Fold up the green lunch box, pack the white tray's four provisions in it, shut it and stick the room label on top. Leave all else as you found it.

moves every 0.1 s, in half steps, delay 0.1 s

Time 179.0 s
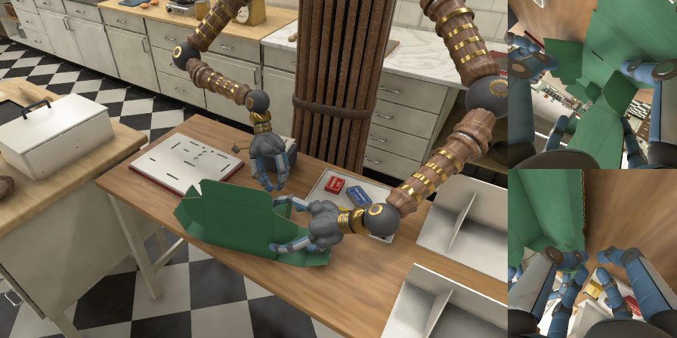C540 R512700462518581444584517551026t500477679i523500679m500523679r477500679e430633580 L519697417426554541545584471138t500574679i583500679m500416679r414500679e644610445

R512538483
R494520473 Li501500500
R489498466
R486482463
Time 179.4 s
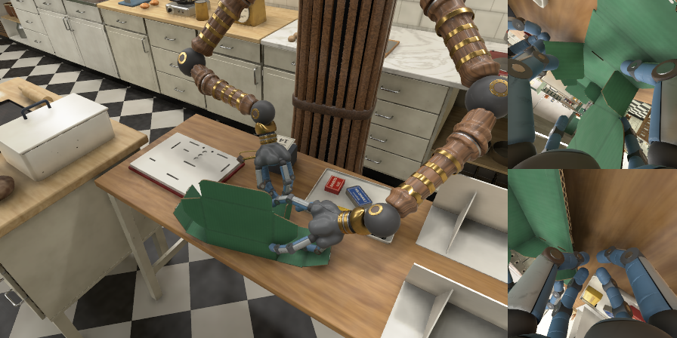C540 R514706459517581444584517551023t500480678i523500679m500523679r477500679e434637576 L519697417426554541545584471138t500574679i584500679m500416679r413500678e644610445

R486478459t500496501e499494469
R487482457t500495502
R486490459
R487496461t500495502
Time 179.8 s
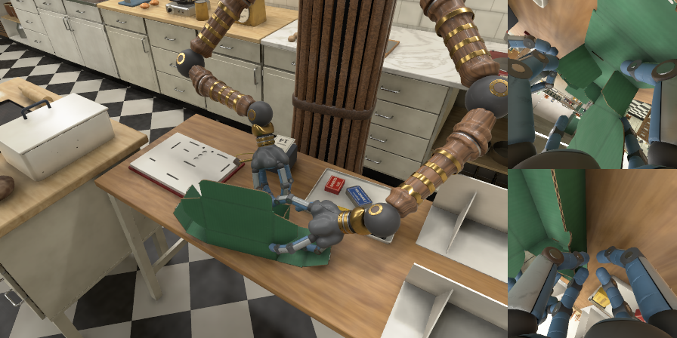C540 R511702449517581444584517551024t500479678i523500679m500523679r477500679e434635570 L519697417426554541545584471138t500574679i584500679m500416679r413500678e644610445

R493500477t500495503
Rt500495503
Rt500494503
Rt500493503
L499506506502500501500
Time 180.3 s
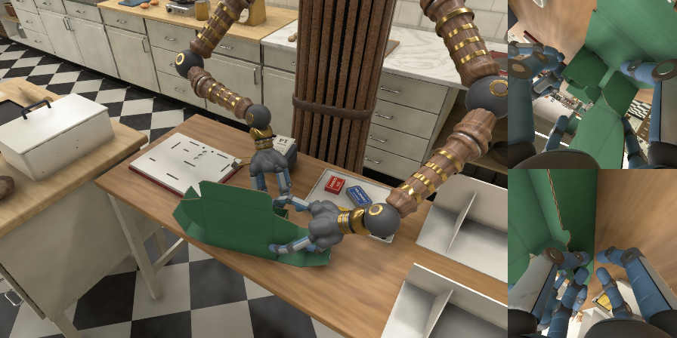C540 R510702445517581444584517551024t500479678i523500679m500523679r477500679e434634566 L518697416426554541545584471138t500574679i584500679m500416679r412500678e644610445

Rt500493503 L497508507497494497500
L492510507493486490500
L489510506494480489500
Rt500494502 L488510503496476489500e508472488
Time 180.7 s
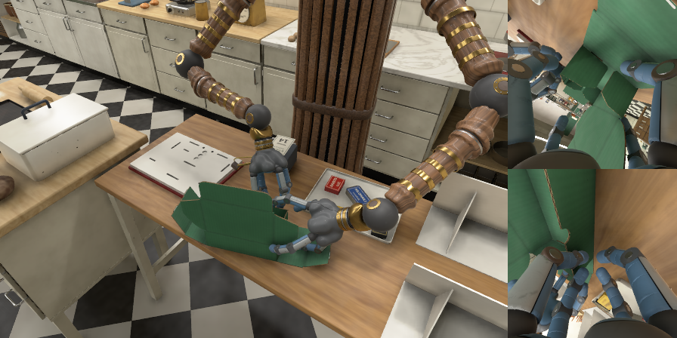C540 R510702445517581444584517551026t500477679i523500679m500523679r477500679e434634566 L518697417426558535550582471138t500573679i584500679m500416679r412500678e646608444

L488510503497478492500e502470486
R497498503t500493501i502500500m500503500r498500500 L490510502498482495500e496480489
R495494522500502500500t500488501i508500500m500508500r492500500 L494508504499490497500e496498498
R492488542500504500500t500481500i513500500m500514500r487500500 Le496512505
